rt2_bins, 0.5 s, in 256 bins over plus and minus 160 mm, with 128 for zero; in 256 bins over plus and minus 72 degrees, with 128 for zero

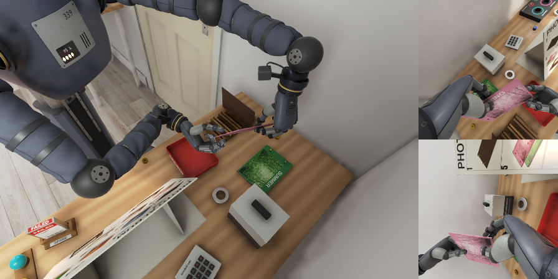R 534 40 199, 88 34 34, 47 -69 -55, 18, tips 15 31 124, 23 64 126, 6 63 125, -10 41 66, -21 39 59. L 633 77 256, -47 15 -87, -61 65 45, 0, tips 14 -41 124, 24 -52 126, 6 -53 125, -10 -43 56, -22 -42 51. Base. Camera 640 -339 743, -20 53 -82, 92 40 3

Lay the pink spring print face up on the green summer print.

0 128 128 128 128 128 128 245 128 133 128 128 121 127 128 120 128 128 128 128 128 128 128 128 128 128 128 128 128 255 128 128 128 128 128 128 128 128 128 128 128 128 128 128 128 128 128 128
